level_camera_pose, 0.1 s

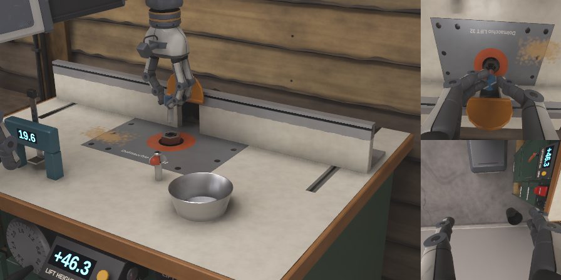R -244 246 480, 0 100 0, 54 0 84, 126, tips 0 -75 146, 12 74 147, -12 74 147. L -87 412 1152, 1 100 0, -84 0 55, 13, tips 0 17 144, 12 -11 146, -12 -16 147. Camera 504, -1 40 92, 100 1 0
R439562370500600500554500584126t500500500i500500500m500500500 L478603538501600500416500555013t500500500i500500500m500500500

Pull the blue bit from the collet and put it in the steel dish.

L479597533500600500416500555000t500463475i500529483m500534481
